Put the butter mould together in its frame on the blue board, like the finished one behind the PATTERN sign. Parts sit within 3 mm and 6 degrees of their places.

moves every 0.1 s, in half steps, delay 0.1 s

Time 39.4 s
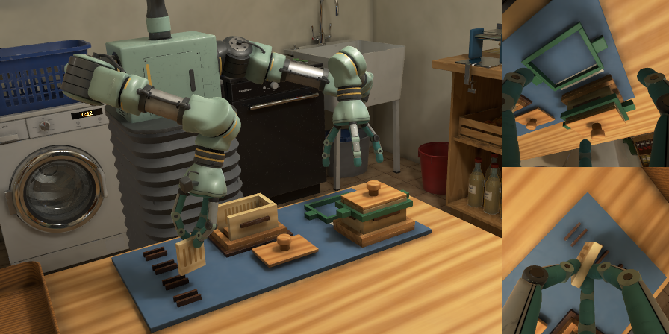C520 R461626494474592472430501571006t500485647i505507644m493507644e411548526 L555623571501596471590512542140t500578647i567461647m432461647e570592652

R519458616501398498500i488481488 L490562511531500500500e497496465
R518458618501398498500i489481488m511483489 L490558511527500500500e497496470
R520458619501400498500 L493550510522500500500e497496474
R519462616501410498500i490481489m510483490 L494542508518500500500e497498479
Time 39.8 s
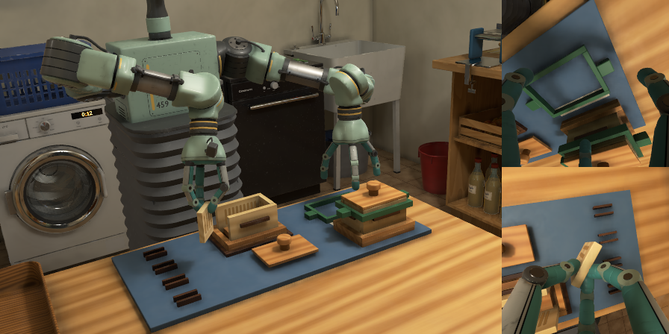C520 R465618515496592462401502515006t500485647i505507644m493507644e402539526 L554634573500599490590505544140t500578647i567461647m432461647e569592646

R518468609503422499500 L495532506513500500500e497498483
R514486585503444499500 L495526506e497502488
R508502557502466501500t500525485i492480489m509483490 L496516505504500500500
R503510530500484500500 L496510503
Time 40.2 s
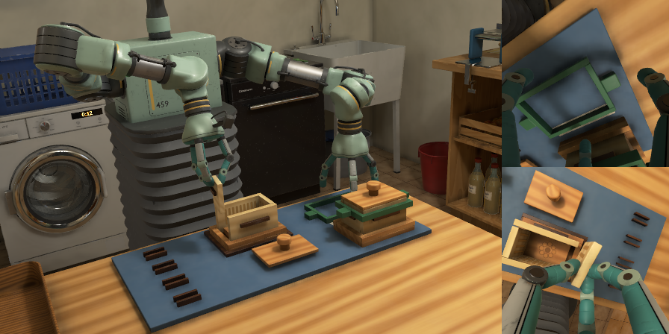C520 R470613536517593466407503463006t500485647i505507644m493507644e401534528 L553642575500600499590501544140t500578647i567461647m432461647e569592644

Ri493480490m508483491
hold
Rt500523488i481486485m518487486
hold
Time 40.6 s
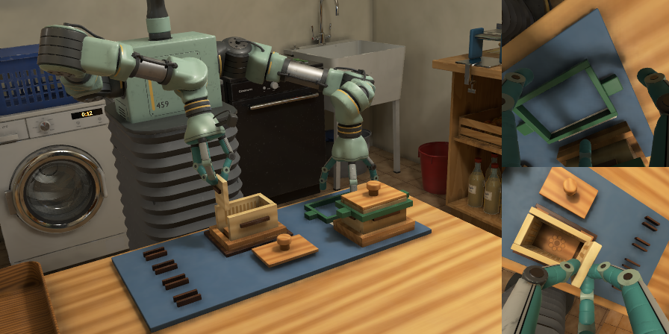C520 R471614538518593467409503458006t500485647i505506644m493507644e402535528 L553643575500600500590500544140t500578647i567461647m432461647e569592643

hold
R499500497503496499500t500522488i483485485m517486486
R498502495503492499500t500521488i484485486m516487487
R498504495503492499500t500520489i485486487m515487488
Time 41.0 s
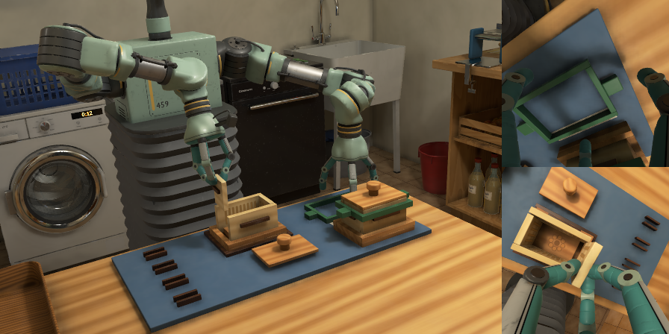C520 R471614538518593467409503458006t500485647i505507644m494507644e401535527 L553643575500600500590500544140t500578647i567461647m432461647e569592643

R496506498
R497512501500498500500m515488488
R497516501i486486488
R497526501
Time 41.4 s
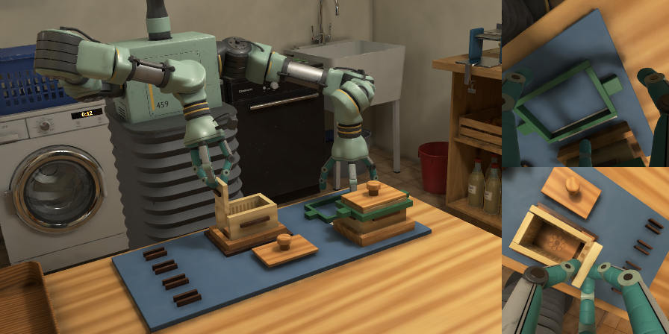C520 R471616537520593469411504455006t500485647i505507644m494507644e400536527 L553643575500600500590500544140t500578647i567461647m432461647e569592643

R497536501
R496548503
R496552503
R496548503
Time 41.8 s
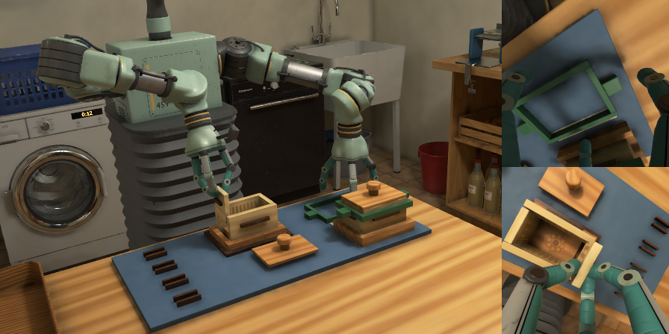C520 R471622537519593469411503455006t500485647i505507644m494507644e401541526 L553643575500600500590500544140t500578647i567461647m432461647e569592644

R497540501t500519489m514488489
R497532501
R497526501
R497520501
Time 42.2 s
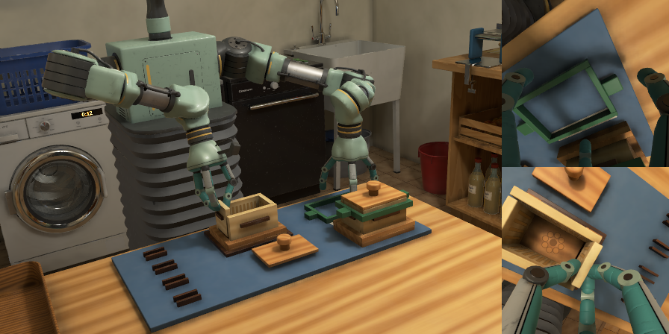C520 R471631537519593469411503454006t500485647i505507644m494507644e403547524 L553643575500600500590500544140t500578647i567461647m432461647e569592644

R497516501t500521489i485485487m516487488
hold
hold
hold
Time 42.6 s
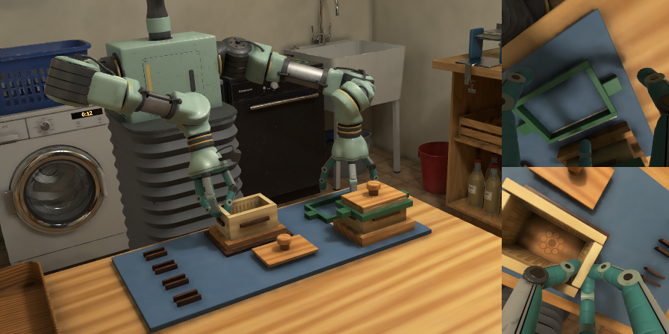C520 R471634537520593469411503454006t500485647i505507644m494507644e404550524 L553643575500600500590500544140t500578647i567461647m432461647e569592644

L498494499
L498492495
L500492491
Rt500520489i486485488m515488488 L500494491
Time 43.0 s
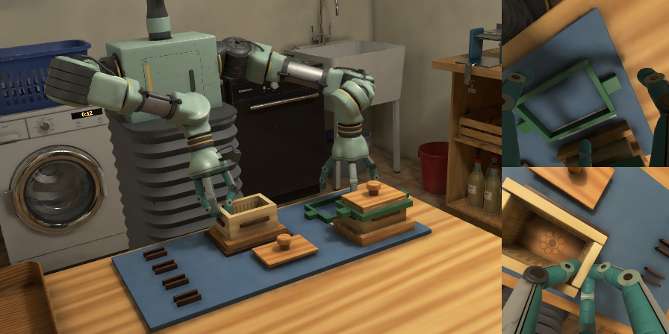C520 R471634537520593469411503454006t500485647i505507644m494507644e404550524 L553643574500600500590500544140t500578647i567461647m432461647e569592643

L499498493
L496502498
Ri485487487 L497502501
hold
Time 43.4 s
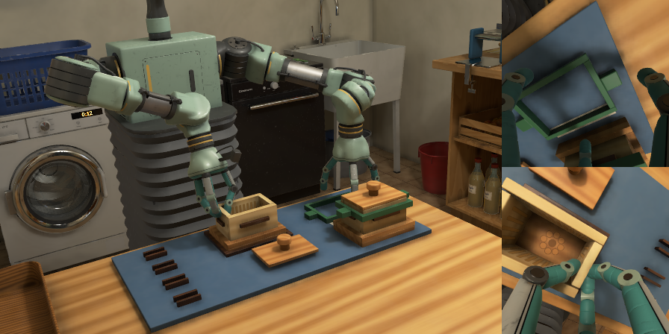C520 R471634537520593469411503454006t500485647i505507644m494507644e404550524 L553643573500600500590500544140t500578647i567461647m432461647e568592642

hold
L497498501
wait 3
Rt500511495i492493494m508493494 L497508501t500494500i495503500m504502500
R497496501t500499500i499500500m501500500 L497520501
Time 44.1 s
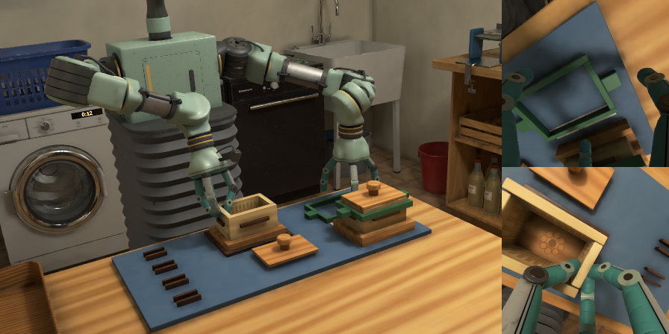C520 R471634537520593469411503454006t500485647i505507644m494507644e404550524 L553643573500600500590500544139t500578647i567461647m432461647e568592642

Rt500498500i501501500m499501500 L497530501m504502500
Rt500498500i502501500m498501500 L498528499t500498500i496502500m503502500
R497494501t500497499i503501499m497501499 L497520501i496502500m503502500
R496490500t500493499i509504500m492503500 L498512499t500498500i496502500m503502500
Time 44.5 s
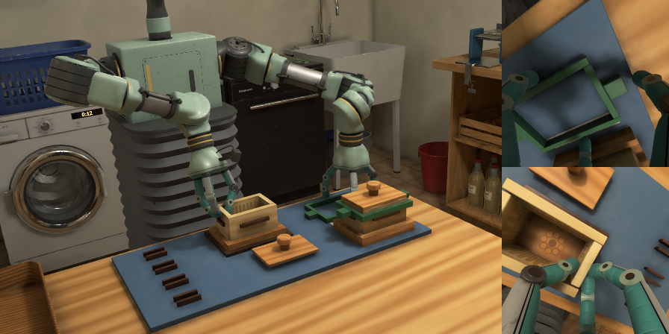C520 R471634537520593469411503454012t500482648i507509645m492509644e404549524 L553649573500600500590500544127t500571647i561465647m438464647e568595642

R495480493t500485499i518507502m483507502 Lt500497500i496502500m503502500
R492472480501496498500t500480500i524511503m477511503 Lt500497500i499500500m503502500
R486468451503486495500t500476500i527513502m473513502 Lt500497500i501500500m503502500
R478468422506476492500t500478500i525513501m475513501 Lt500497500m499500500
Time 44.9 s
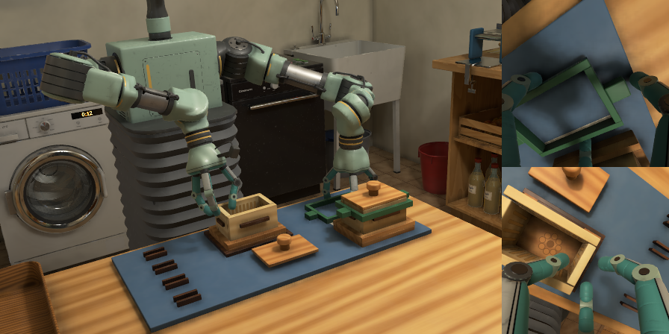C520 R470631535520593469412504453048t500465647i525516646m474516646e402548524 L553650573500600500590500544120t500568647i558466646m440465647e567596642

R471470395510466489500 Lt500497500
R467470384514458489500 Lt500497500
R471472386514458489500t500497500 Lt500497500
R476474399512464490500
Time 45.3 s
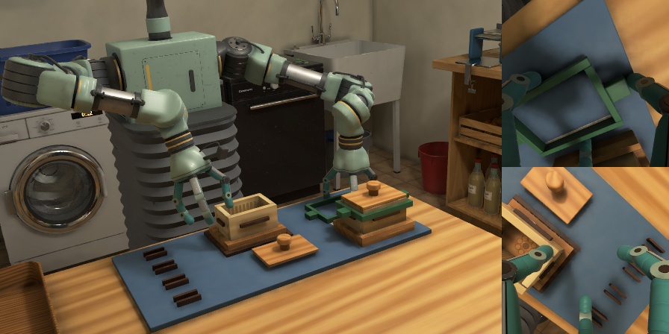C520 R466626517531593482424513436090t500447647i546527647m454527647e383548522 L553650573500600500590500544119t500565647i559466647m439465647e567596642

R483482425507476495500 Lt500498500
R487486449504486497500
R492492476503492499500
R495494491 Lt500501500i497501500m503501500
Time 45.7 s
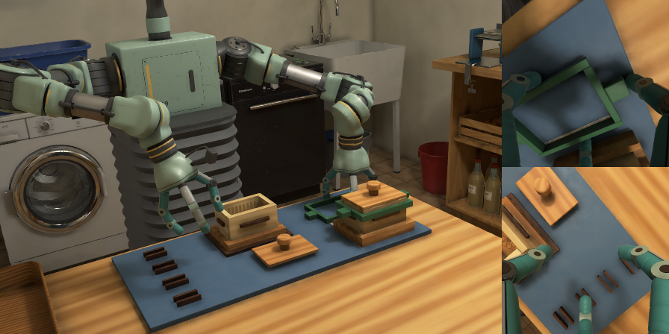C520 R463623503537593491435519427092t500446647i546527647m453527647e374550523 L553650573500600500590500544118t500563647i559466647m439465647e567596642

Lt500497501i490505502m509505502
Lt500491501i484509502m515508502
Lt500490501i483509502m516509502
Li484508501
